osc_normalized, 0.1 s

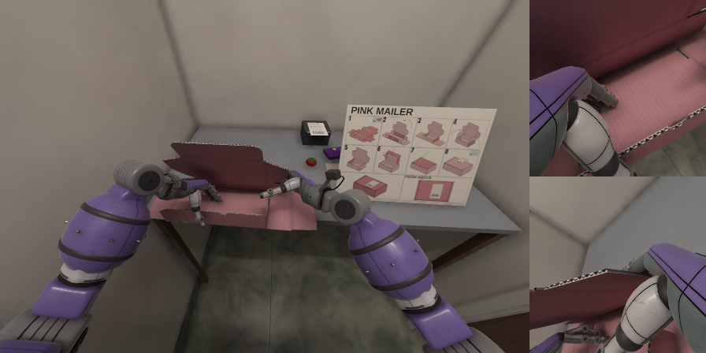R 532 20 115, 0 98 -19, 96 -5 -26, 96, tips 15 -12 123, 21 105 124, 4 106 125, -11 110 120. L 488 186 32, -20 -31 -93, -98 14 17, 92, tips 15 5 124, 21 -101 126, 4 -103 125, -13 -103 121. Base. Head 4 44. Camera 182 3 476, 72 5 -69, 6 -100 0

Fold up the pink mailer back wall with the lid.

[0.025, -0.015, -0.024, -0.059, -0.010, 0.007, -1.00, 0.000, 0.000, 0.000, 0.000, 0.000, 0.000, 0.000, 0.000, 0.000, 0.000, 0.000, 0.000, 0.000, 0.000, 0.000, 0.000, 0.000, 0.000, -0.91, 0.000, 0.000, 0.000, 0.000, 0.000, 0.000, 0.000, 0.000, 0.000, 0.000, 0.000, 0.000, 0.000, 0.000, 0.000, 0.000, 0.000]
